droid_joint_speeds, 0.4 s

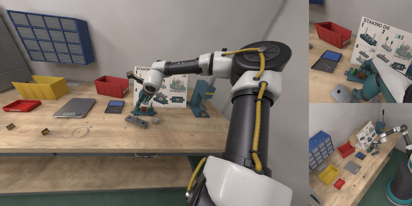R joints -2 128 102 -93 46 -88, 511 -415 129, 28 19 -94, 58 -82 1, 57, tips 15 11 124, 21 82 125, 4 83 125, -13 83 122, -28 86 109. Torso joints 239. Base. Head -48 27. Camera 119 -73 456, 54 -66 -53, -73 -67 9

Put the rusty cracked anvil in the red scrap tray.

[-0.44, 0.06, -0.60, 0.52, -0.15, -1.14, 0.41, 0.000, 0.000, 0.000, 0.000, 0.000, 0.000, 0.000, 0.000, 0.000, 0.000, 0.000, 0.000, 0.000, 0.000, 0.000, 0.000, 0.000, 0.000, 0.000, 0.00, 0.00]
